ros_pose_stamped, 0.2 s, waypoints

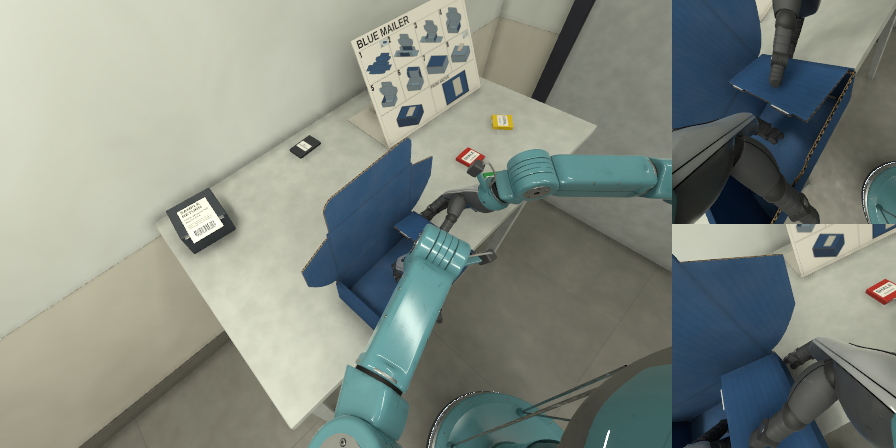R 517 -110 75, 13 80 -59, 66 -52 -55, 96, tips 15 -12 122, 21 104 125, 4 107 125. L 437 8 40, -36 12 -92, -89 26 38, 96, tips 15 14 122, 21 -105 124, 4 -108 125. Base. Camera 319 256 675, 48 -32 -82, -66 -75 -10
right_pose: {position: {x: 0.5170, y: -0.1104, z: 0.0751}, orientation: {x: -0.844, y: -0.288, z: -0.214, w: 0.398}}
right_gripper: {position: 0.0960}
right_thumb: {thumb_x: 0.0152, thumb_y: -0.0125, thumb_z: 0.1224}
right_index: {index_x: 0.0215, index_y: 0.1045, index_z: 0.1246}
right_middle: {middle_x: 0.0039, middle_y: 0.1066, middle_z: 0.1249}
left_pose: {position: {x: 0.4368, y: 0.0076, z: 0.0400}, orientation: {x: 0.586, y: -0.786, z: -0.160, w: 0.113}}
left_gripper: {position: 0.0960}
left_thumb: {thumb_x: 0.0151, thumb_y: 0.0143, thumb_z: 0.1223}
left_index: {index_x: 0.0211, index_y: -0.1055, index_z: 0.1243}
left_middle: {middle_x: 0.0044, middle_y: -0.1081, middle_z: 0.1251}
base: {forward: 0.0000, left: 0.0000, turn_left: 0.000}

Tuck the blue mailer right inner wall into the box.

right_pose: {position: {x: 0.5125, y: -0.1064, z: 0.0611}, orientation: {x: -0.859, y: -0.334, z: -0.235, w: 0.308}}
right_thumb: {thumb_x: 0.0151, thumb_y: -0.0118, thumb_z: 0.1230}
right_index: {index_x: 0.0208, index_y: 0.1063, index_z: 0.1237}
right_middle: {middle_x: 0.0039, middle_y: 0.1067, middle_z: 0.1256}
left_pose: {position: {x: 0.4434, y: 0.0152, z: 0.0450}, orientation: {x: 0.583, y: -0.784, z: -0.173, w: 0.125}}
left_thumb: {thumb_x: 0.0152, thumb_y: 0.0121, thumb_z: 0.1229}
left_index: {index_x: 0.0212, index_y: -0.1057, index_z: 0.1238}
left_middle: {middle_x: 0.0058, middle_y: -0.1162, middle_z: 0.1241}
base: {forward: 0.0002, left: 0.0000, turn_left: 0.000}
